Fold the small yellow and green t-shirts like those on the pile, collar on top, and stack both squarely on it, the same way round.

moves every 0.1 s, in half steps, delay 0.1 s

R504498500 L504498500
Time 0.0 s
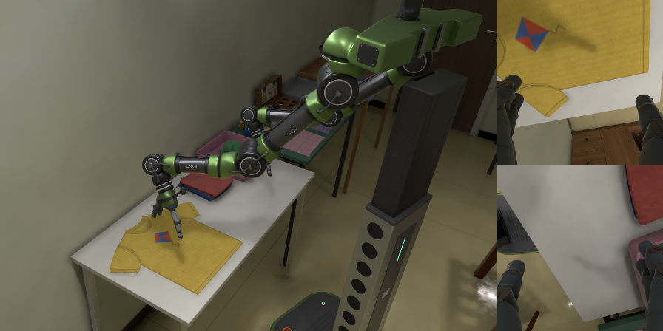C533 R531780679500600500433500574126t500425646i512574647m488574647e598700664 L446780573500600500567500426126t500575645i512426647m488426647e519705575

B500503502
B500510506
L501498498 B500519512
B500528518
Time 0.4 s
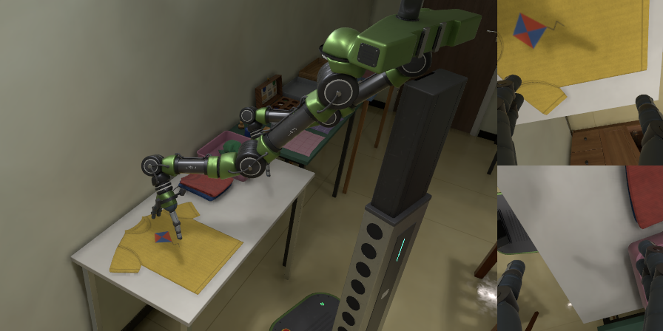C533 R528780676500600500432500573126t500425646i512574647m488574647e596700662 L445780569500600500568500427126t500575645i512426647m488426647e517705573

B501536523
B501543527
B500549530
B499552533
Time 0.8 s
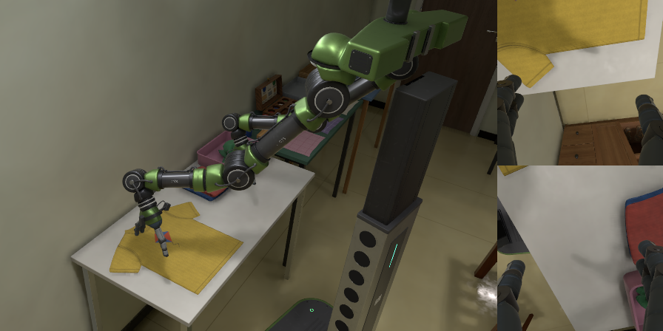C533 R509780656500600500427500568126t500425646i512574647m488574647e580700650 L434780544500600500573500432126t500575645i512426647m488426647e507705556

B499554534
B500554534
B500552533
B500548532
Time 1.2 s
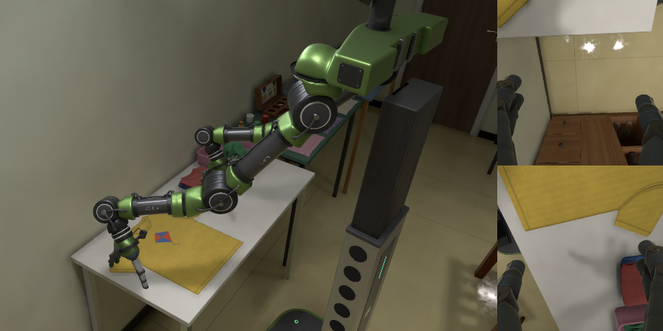C533 R486780626500600500420500560126t500425646i512574647m488574647e557700627 L423780507500600500580500440126t500575645i512426647m488426647e495705527

B500544529
B500538524
B500530519
B500521514
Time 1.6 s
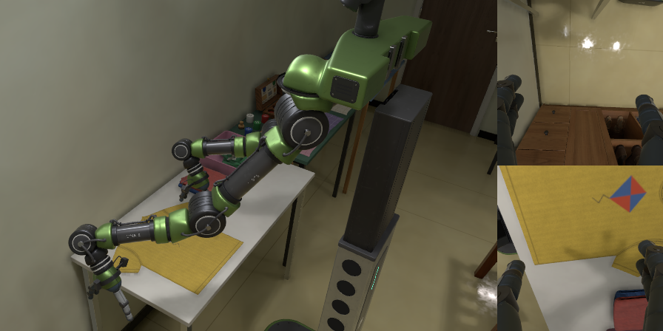C533 R469780602500600500415500553126t500425646i512574647m488574647e540700608 L416781477500600500585500447126t500575645i512426647m488426647e487705501

B500512508
hold
hold
hold
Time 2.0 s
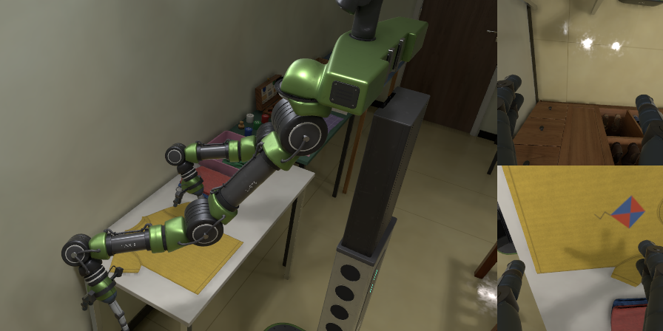C533 R466780595500600500414500551126t500425646i512574647m488574647e535701601 L416780470500600500586500449126t500575645i512426647m488426647e485705493

hold
hold
hold
hold
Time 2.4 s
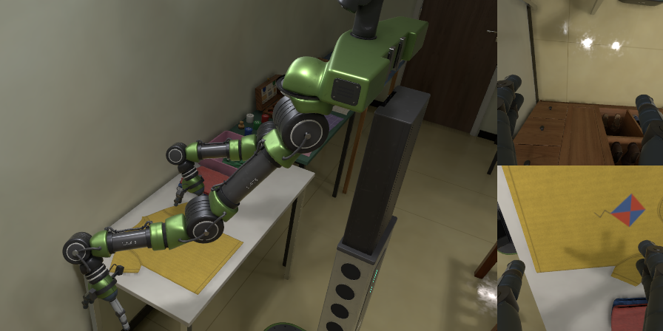C533 R466780596500600500414500551126t500425646i512574647m488574647e535700601 L416780470500600500586500449126t500575645i512426647m488426647e484705494

hold
hold
R505498504499504502500t500502500i500498500m500498500 L505496504498496504500t500497500i500503500m500503500
R503498504501508503500t500511500i500489500m500489500 L503496504499492506500t500489500i500511500m500511500
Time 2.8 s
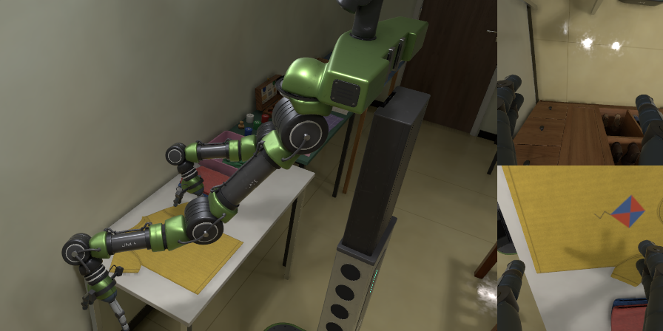C533 R466780596500600500414500552126t500425646i512574647m488574647e535700601 L416780470500600500586500449126t500575645i512426647m488426647e484705493

R502498505501514503500t500512500i500488500m500488500 L500498504499486511500t500488500i500512500m500512500
R503498508503518504500t500511499i500489499m500489499 L497498505500482515500t500489500i500511500m500511500
R503498512502522505500t500510499i500490499m500490499 L498498508498476519500t500489500i500511500m500511500
R502498514503526508500t500511500i500489500m500489500 L499498511499472522500t500489500i500511500m500511500
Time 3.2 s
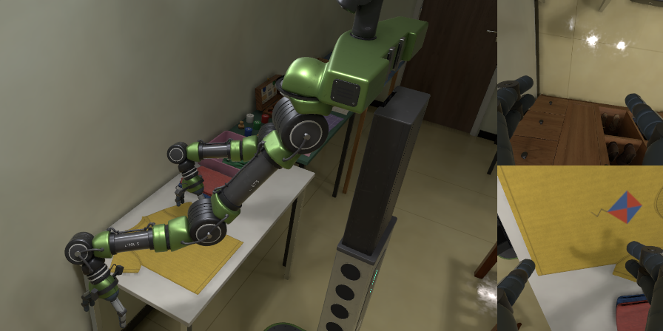C533 R466780597498600501419498558103t500439646i512559647m488559647e536702601 L415780471494600499590505456104t500561646i512440647m488440647e486707494

R500496518503528508500t500512500i500488500m500488500 L499498513499468522500t500489500i500511500m500511500
R501498516501530507500t500512500i500488500m500488500 L499500513501468521500t500489500i500511500m500511500
R500498515501530507500t500512500i500488500m500488500 L497498512503466521500t500489500i500511500m500511500
R501498516501532507500t500512500i500488500m500488500 L498500510504466520500t500489500i500511500m500511500
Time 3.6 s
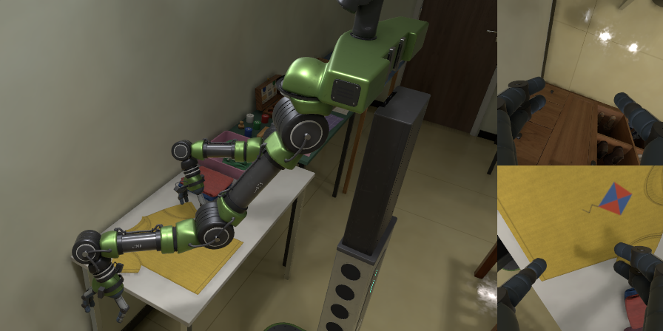C533 R466779599495600503430494571074t500453645i512545646m488545646e541705603 L414780473482598497595516473076t500547646i512454647m488454647e492710494

R500498515501532507500t500512500i500488500m500488500 L496498509504466520500t500489500i500512500m500512500
R501498516499534506500t500512500i500488500m500488500 L498500510505466518500t500488500i500512500m500512500
R500498515499534506500t500506499i500496499m500496499 L497498512508466515500t500497499i500502499m500502499
R499498517498536504500t500502500i500498500m500498500 L499498513510464511500t500489497i500508498m500508498
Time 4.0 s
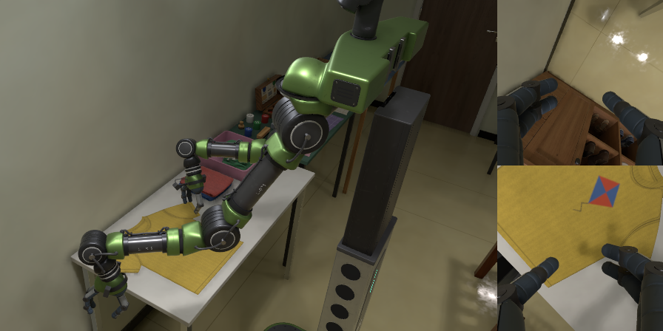C533 R465779602492600505445492583046t500468646i512531647m488531647e545708604 L413780474472596494596527492049t500534646i512467647m488467647e496713495

R499498517498536504500t500505499i500496499m500496499 L498498510512464508500t500498500i500502500m500502500
R499498517496538503500t500513497i500490498m500490498 L498498510511462505500t500490498i500508499m500508499
R499498517496538503500t500502500i500499500m500499500 L498498510512462503500t500500501i500502501m500502501
R499498517496538503500t500506499i500495500m500495500 L499496511512462503500t500495499i500504499m500504499
